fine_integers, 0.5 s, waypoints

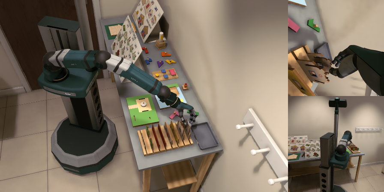R 119 817 906, 48 36 -80, -58 82 2, 15, tips 15 32 124, 21 62 125, 4 62 125. Base. Camera 966 781 2072, -63 -17 -76, -27 96 1
11942,81703,90561,-7522,24011,2760,1529,1535,3172,12408,2087,6218,12503,408,6184,12510,0,0,0

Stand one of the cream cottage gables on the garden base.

11954,81677,88268,-7533,24003,2751,1539,1545,3167,12405,2085,6226,12501,387,6175,12504,0,0,-1
